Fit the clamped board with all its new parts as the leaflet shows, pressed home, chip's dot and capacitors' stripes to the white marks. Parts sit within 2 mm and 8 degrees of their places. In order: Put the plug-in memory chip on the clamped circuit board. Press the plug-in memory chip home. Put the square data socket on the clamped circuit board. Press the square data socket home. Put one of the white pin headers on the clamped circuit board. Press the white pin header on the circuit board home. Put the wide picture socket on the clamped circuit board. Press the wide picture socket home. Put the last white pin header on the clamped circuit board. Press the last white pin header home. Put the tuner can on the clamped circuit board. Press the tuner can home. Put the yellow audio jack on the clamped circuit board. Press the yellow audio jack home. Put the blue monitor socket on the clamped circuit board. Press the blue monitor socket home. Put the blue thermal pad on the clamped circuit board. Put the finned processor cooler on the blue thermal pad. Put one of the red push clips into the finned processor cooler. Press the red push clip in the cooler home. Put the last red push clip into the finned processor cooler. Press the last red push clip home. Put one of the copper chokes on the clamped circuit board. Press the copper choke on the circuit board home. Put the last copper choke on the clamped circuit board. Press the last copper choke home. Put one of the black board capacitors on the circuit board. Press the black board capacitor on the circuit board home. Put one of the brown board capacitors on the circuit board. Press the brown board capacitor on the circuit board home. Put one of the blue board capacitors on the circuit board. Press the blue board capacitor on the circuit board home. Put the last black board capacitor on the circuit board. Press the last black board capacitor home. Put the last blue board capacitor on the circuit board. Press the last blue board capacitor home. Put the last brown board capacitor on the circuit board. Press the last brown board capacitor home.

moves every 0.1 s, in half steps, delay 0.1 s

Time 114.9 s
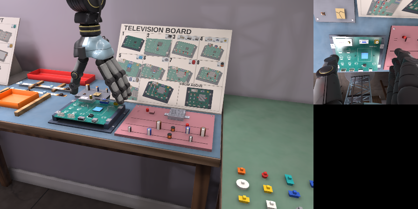C526 R455576428504600499596496473152t500409676i530589678m500589679r470588681e410416372

R534488499500522500500t500509500i500491500m500491500r500492498
R542492499500528500500t500510499i500490500m500490499r500492499
R546496498500530500500t500509499i500490499m500490499r500491499
R548498496500532500500t500507499i500490499m500490499r500491499e519508507
R546500496502532500500t500506500i500490500m500490500r500490500
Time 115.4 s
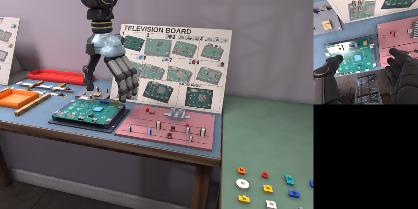C526 R464574428504600498588496452126t500423676i530573678m500573678r470573678e411417373

R548500498502532500500t500507500i500490500m500490500r500490500
R546498500500530500500t500508500i500489500m500489500r500489500
R546498498500530500500t500508500i500489500m500489500r500489500
R546500498500532500500t500508499i500489500m500489500r500489500
R548500496500532498500t500509499i500489500m500489500r500489500
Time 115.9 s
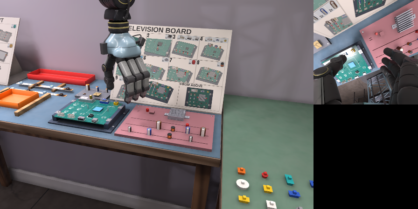C526 R476573427503600498571497430100t500433676i530557678m500556678r470557678e416420375

R546500498500530498500t500510500i500488500m500489500r500489500
R546500498502530500500t500510500i500488500m500489500r500489500
R546502496502532500500t500510500i500495500m500495500r500495500
R546500498502532500500t500510500i500495500m500495500r500495500
R546498498500530500500t500510500m500496500r500495500
